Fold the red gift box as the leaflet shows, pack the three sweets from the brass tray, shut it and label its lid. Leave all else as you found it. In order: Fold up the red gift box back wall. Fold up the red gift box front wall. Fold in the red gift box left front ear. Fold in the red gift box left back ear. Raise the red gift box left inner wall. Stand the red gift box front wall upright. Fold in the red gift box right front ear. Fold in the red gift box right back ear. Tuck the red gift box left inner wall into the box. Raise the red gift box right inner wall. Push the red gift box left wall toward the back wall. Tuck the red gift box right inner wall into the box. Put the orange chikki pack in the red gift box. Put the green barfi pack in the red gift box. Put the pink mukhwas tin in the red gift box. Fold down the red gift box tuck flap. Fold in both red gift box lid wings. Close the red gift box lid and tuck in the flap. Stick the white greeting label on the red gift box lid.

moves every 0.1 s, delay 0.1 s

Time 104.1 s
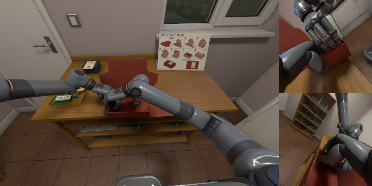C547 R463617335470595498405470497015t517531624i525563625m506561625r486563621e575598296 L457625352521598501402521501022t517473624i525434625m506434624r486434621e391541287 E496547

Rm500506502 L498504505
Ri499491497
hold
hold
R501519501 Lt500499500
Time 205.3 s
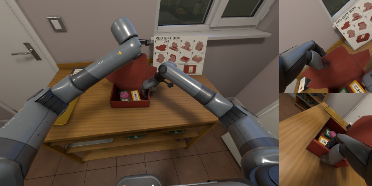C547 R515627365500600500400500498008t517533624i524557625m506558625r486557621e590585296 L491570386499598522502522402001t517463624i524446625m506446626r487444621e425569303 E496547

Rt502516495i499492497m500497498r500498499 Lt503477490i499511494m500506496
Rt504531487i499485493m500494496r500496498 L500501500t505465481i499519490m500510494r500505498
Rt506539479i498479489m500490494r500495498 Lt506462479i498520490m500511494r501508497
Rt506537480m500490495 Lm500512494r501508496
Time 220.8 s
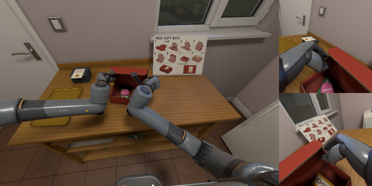C547 R513599368473553580593492536007t516536623i525561625m506559624r486561621e567616274 L461599374541554573584508446009t516468623i525442625m506443624r486441622e388559281 E496547

R497521488501498500500t501499500i500498499r500498500 L502521486502502499500i500503498r500501499e497523489
R497521490501498500500t502504500i500496499m500499500r501494500 L502522487502502500500t501494499i500505498m500502499r501507499e498523489
R500518492501499499500t502509498i500494498m500497499 L500518490502501500500t503486497i499509498m500504499r501508499e498519490
R503512494t502513495i499491497m500496498 L496511494t503478493i499514495m500506497e497512490
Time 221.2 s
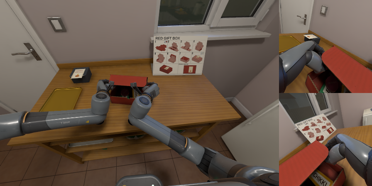C547 R513607363473551582593490536004t517538623i525561625m506557624r487555622e570618268 L460607368542551575584510446005t516465622i525441625m506444624r487446621e386568276 E496547

R503507497t501510496 L497506497t503478491i499518493m500506497
R501504499t501506498i499492498 L500503499t503485494i499515494m500503498
Rt501507498i499492498m500499500r500499500 Lt502489497i499512496m500502500r500501500
Lt502492498i499510497m500501500
Rt501509497 Lt502495498i499507497
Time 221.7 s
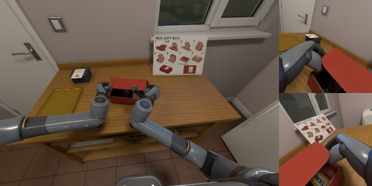C547 R513608362473551582592490537002t517539622i525559625m506555623r487553621e572618266 L459608367542551575584510446001t516463622i524443625m506447623r487449621e386569274 E496547

Rt502520491i499486494m500496498 Lt501497499i500503499m500500499
Rt504531483i498479490m500492496 Lt500499500i500499500r500499500
Rt505532483i498478490 Lt499500500i500499500m500498500r500498500
Rm500492496 Lt500501500i500498500m500497501r500497500
Lt500502499i500498499m500497500r500497500
Rt504531483 Lt500504500i500495500m500494501r499494500
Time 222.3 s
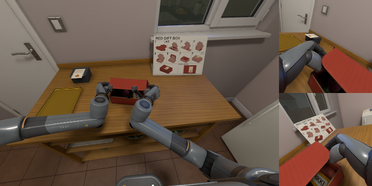C547 R514608362474551582593490536000t517541622i525559624m506555623r487553621e571618266 L459609367543551575584510446005t516464622i525441625m506445623r487447621e386569274 E496547

L501500501t500509500i501492500m500490501r499489500
Lt500508501m500491501r499488500
Lt500505501m500494501r499491500
R500502500499499500500 Li500499500m500497501
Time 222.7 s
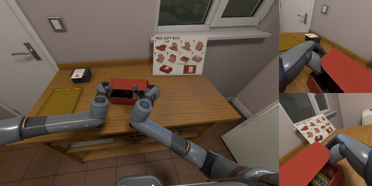C547 R514608362473551582593490536000t517541622i525558624m506555623r487553621e572618266 L459609367543551574583509446021t516472623i525433625m506435624r486436621e386569274 E496547

L499499496499502502500t501501501e496500494
L496499490496505504500e492500486
R499502500 L493499484494508507500e487496479
L491498480493511509500t500501500i500499500m500498500r500499500e485491475
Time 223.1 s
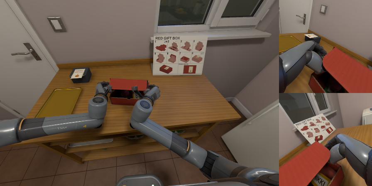C547 R513608362473550582593490536000t517541622i525558624m506555623r487553621e572618266 L458609364544556570580511441024t517474624i525433625m506433625r486433621e382569268 E496547

L488495478494513511500t500506500i501493500m500493500r499493500e482481471
L483491479496514511500t500512500i501488500m500488500r499488500
L479488481498515510500t500516500i501484500m500484500r499487501
Rm500491495 L477486483500515510500t500516500i501485500m500485500r499485500
